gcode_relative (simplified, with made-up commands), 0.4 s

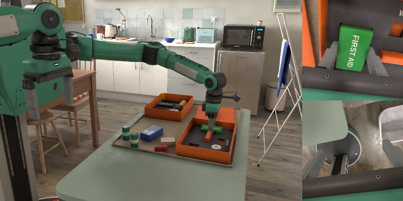R 431 -255 291, 0 0 -100, 0 -100 0, 110. L 735 332 38, 0 0 -100, 3 -100 0, 53. Base. Camera 895 -741 510, -36 88 -31, 93 38 0

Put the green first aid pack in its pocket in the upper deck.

T2 G91 G1 X0.2 Y0.1 Z-0.1 A0.0 B0.0 C0.0 S68.1
